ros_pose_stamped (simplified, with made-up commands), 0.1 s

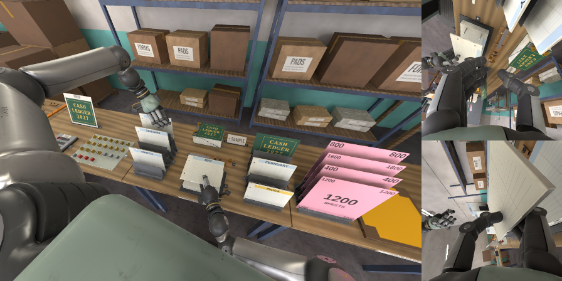R 420 205 162, 75 64 -16, -12 -11 -99, 0, tips 0 10 133, 23 28 148, 0 28 147, -23 28 148. L 523 464 357, 9 -42 -90, 91 41 -10, 21, tips 0 20 145, 23 -18 146, 0 -18 147, -23 -18 147. Base. Camera 125 37 820, 61 27 -75, 41 -91 0
right_pose: {position: {x: 0.4200, y: 0.2053, z: 0.1620}, orientation: {x: -0.692, y: 0.318, z: -0.274, w: 0.588}}
right_gripper: {position: 0.0000}
right_thumb: {thumb_x: 0.0000, thumb_y: 0.0105, thumb_z: 0.1329}
right_index: {index_x: 0.0230, index_y: 0.0277, index_z: 0.1477}
right_middle: {middle_x: 0.0000, middle_y: 0.0278, middle_z: 0.1472}
right_ring: {ring_x: -0.0230, ring_y: 0.0277, ring_z: 0.1478}
left_pose: {position: {x: 0.5234, y: 0.4638, z: 0.3569}, orientation: {x: 0.521, y: 0.824, z: -0.157, w: 0.156}}
left_gripper: {position: 0.0206}
left_thumb: {thumb_x: 0.0000, thumb_y: 0.0203, thumb_z: 0.1445}
left_index: {index_x: 0.0230, index_y: -0.0182, index_z: 0.1465}
left_middle: {middle_x: 0.0000, middle_y: -0.0180, middle_z: 0.1468}
left_ring: {ring_x: -0.0230, ring_y: -0.0179, ring_z: 0.1466}
base: {forward: 0.0000, left: 0.0000, turn_left: 0.000}

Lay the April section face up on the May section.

right_pose: {position: {x: 0.4248, y: 0.2088, z: 0.1496}, orientation: {x: -0.693, y: 0.336, z: -0.277, w: 0.574}}
right_thumb: {thumb_x: 0.0000, thumb_y: 0.0214, thumb_z: 0.1244}
right_index: {index_x: 0.0230, index_y: 0.0153, index_z: 0.1446}
right_middle: {middle_x: 0.0000, middle_y: 0.0144, middle_z: 0.1435}
right_ring: {ring_x: -0.0230, ring_y: 0.0152, ring_z: 0.1447}
left_pose: {position: {x: 0.5389, y: 0.4951, z: 0.3521}, orientation: {x: 0.542, y: 0.816, z: -0.117, w: 0.162}}
left_thumb: {thumb_x: 0.0000, thumb_y: 0.0200, thumb_z: 0.1444}
left_index: {index_x: 0.0230, index_y: -0.0177, index_z: 0.1464}
left_middle: {middle_x: 0.0000, middle_y: -0.0181, middle_z: 0.1468}
left_ring: {ring_x: -0.0230, ring_y: -0.0178, ring_z: 0.1469}
base: {forward: -0.0001, left: 0.0000, turn_left: 0.000}
